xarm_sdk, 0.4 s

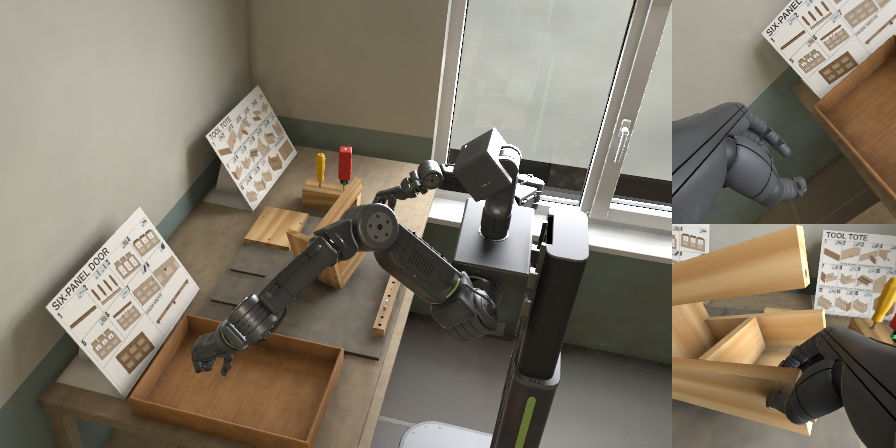R 387 -335 961, 20 56 -80, 96 -27 5, 9, tips 12 28 104, 18 50 105, 2 50 105, -10 50 102, -24 46 92. L 540 477 1111, 0 0 -100, -100 1 0, 14, tips 13 -21 104, 13 -58 105, 5 -37 62, -8 -34 56, -18 -32 50. Base. Camera 70 1301 2134, 21 -78 -58, -96 -27 2
right.set_servo_cartesian([387.0, -334.7, 961.3, 176.2, -36.7, 76.5])
right.set_gripper_position(95)
right.move_thumb(12.4, 28.3, 103.9)
right.move_index(17.6, 50.1, 104.9)
right.move_middle(2.3, 49.6, 104.9)
right.move_ring(-10.3, 49.7, 102.0)
right.move_little(-23.8, 46.4, 92.0)
left.set_servo_cartesian([539.9, 477.5, 1111.4, 179.8, 0.0, -90.6])
left.set_gripper_position(150)
left.move_thumb(12.7, -20.5, 104.3)
left.move_index(12.7, -58.2, 105.4)
left.move_middle(5.3, -36.5, 62.0)
left.move_ring(-8.2, -33.6, 55.5)
left.move_little(-17.9, -32.4, 50.0)
base.move(0.0, 0.0, 0.0)

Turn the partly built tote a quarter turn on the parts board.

right.set_servo_cartesian([381.1, -357.7, 918.0, 175.1, -48.1, 76.7])
right.set_gripper_position(0)
right.move_thumb(18.3, 73.5, 70.0)
right.move_index(16.0, 22.4, 88.9)
right.move_middle(4.7, 30.8, 93.3)
right.move_ring(-9.5, 41.7, 98.4)
right.move_little(-23.5, 47.0, 91.6)
left.set_servo_cartesian([540.1, 477.7, 1111.4, 179.8, 0.0, -90.6])
left.set_gripper_position(148)
left.move_thumb(13.1, -20.8, 104.0)
left.move_index(12.0, -58.6, 105.3)
left.move_middle(5.2, -36.6, 62.1)
left.move_little(-17.7, -32.3, 50.0)
base.move(-0.2, -0.2, 0.0)
